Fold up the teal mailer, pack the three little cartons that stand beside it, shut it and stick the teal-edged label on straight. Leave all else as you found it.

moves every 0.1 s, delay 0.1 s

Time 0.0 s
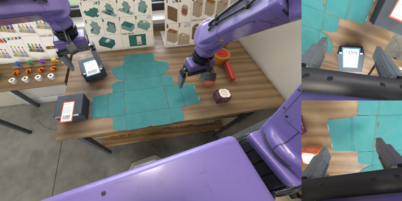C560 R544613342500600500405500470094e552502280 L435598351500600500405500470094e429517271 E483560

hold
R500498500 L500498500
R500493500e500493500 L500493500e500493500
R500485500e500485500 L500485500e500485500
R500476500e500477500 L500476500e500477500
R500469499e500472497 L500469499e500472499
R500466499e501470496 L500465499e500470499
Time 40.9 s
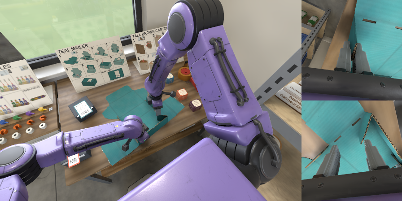C555 R509665356511599496510495401052e523534328 L493674317518597517433500574011e413594268 E468554

R468505549499552491500
R467505550500552490500
R469505545500547491500
R475504535500538493500
R483502524500526495500
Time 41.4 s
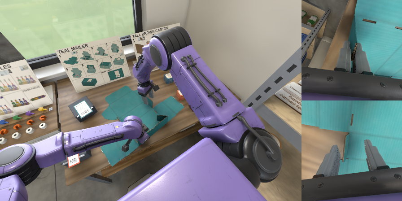C555 R497667375517597484443497418052e513552332 L492674317518597517432500573011e413594268 E468554

hold
hold
hold
hold
hold
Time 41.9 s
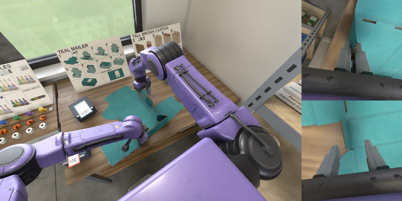C554 R492667381517596480425500433052e512561334 L492674317518597517432500573011e413594268 E468554

R504514498
R508527495500501500500
R513539493
R513541493500502500500
R512536493
R509527495
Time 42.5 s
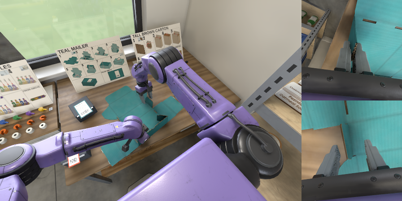C555 R495676380517596480425500434052e512567335 L492674317518597517432500574011e413594268 E468554

R505516497
R502508498
R501503499
R500501499501500500460
R500500500500500500460
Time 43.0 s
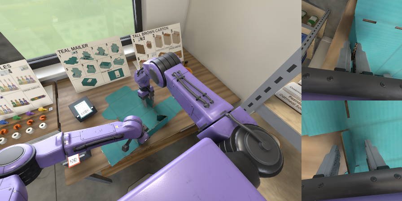C555 R498684378517596480424500435052e513571336 L492674317518597517432500573011e413594268 E468554

R500500500500500500460
hold
hold
R500500500500500500463
hold
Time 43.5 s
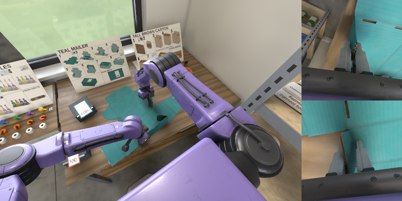C555 R498684378517596480424500435010e513571335 L492674317518597517432500574011e413594268 E468554

hold
hold
L500502499e500505498
L500505499
L500507499
R500500500501500500500 L500508499
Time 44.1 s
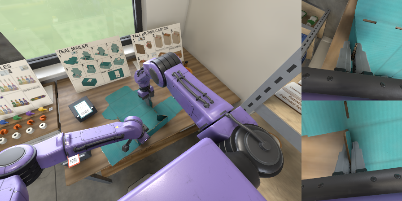C554 R498684378517597480424500435006e513571336 L492675317518597517432499574011e413595268 E468554

R500499499502500501500
R500497498503500503500
R501494496505500505500
R504492493507500507500
R506490490510500509500 L499508500
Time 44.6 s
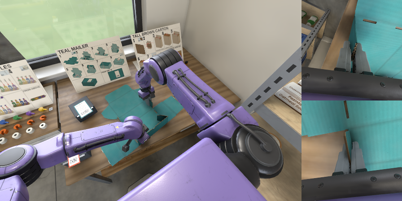C554 R498683378513598485424500435006e513568335 L493675317518597517432499574011e413596268 E468554

R509488487511500511500 L499508500
R510489483513499512500
R512490480513498513500
R513493477513498513500
R515496475513497514500
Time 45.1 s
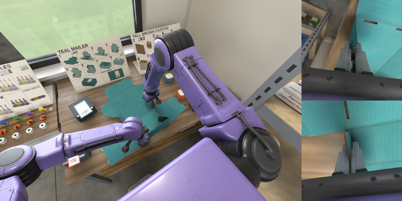C554 R502679375495600508423502437007e519550335 L493675316519597517434500575011e413596268 E468554

R514500474513497513500
R514503474513497513500
R512506474512496512500
R511511475511496511500
R509514478509496509500
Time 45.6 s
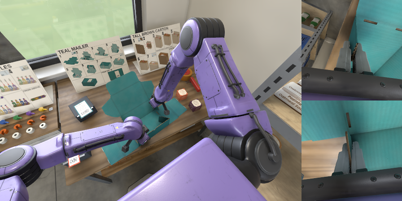C554 R506678371478593528422501437007e534546340 L493675316519597516435501576011e413596268 E468554

R507517481508496507500
R505517484505496506500e530524509
R503517487503497504500e523522507
hold
hold
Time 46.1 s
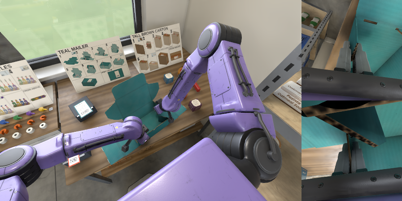C554 R509680367467585541422501437007e550553345 L492675317519597516435500576011e412596269 E468554

R498512494497497499500
hold
hold
hold
R500513493496498498500
R504514490496500498500
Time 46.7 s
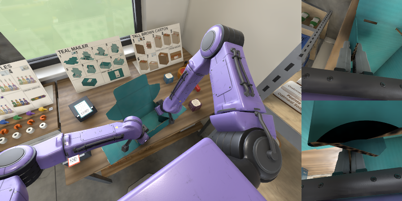C554 R509680367467585542422500437006e552554345 L492674317519597516435500576011e412596269 E468554

R507516488496501497500
R509516487496502497500
R507514489
R506512491496501498500 L496507506
L496504506
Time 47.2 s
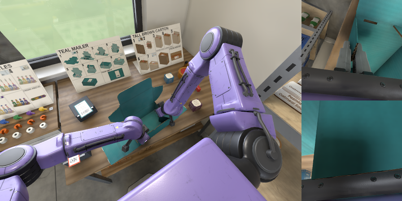C554 R511682365468585543420500440007e552555345 L493674317519597516435500576011e413596269 E468554

L497499506500496501536
L497497506
L500489503499498500500
R502507497 L500471501e495485502
L497456498499497499460e488477500
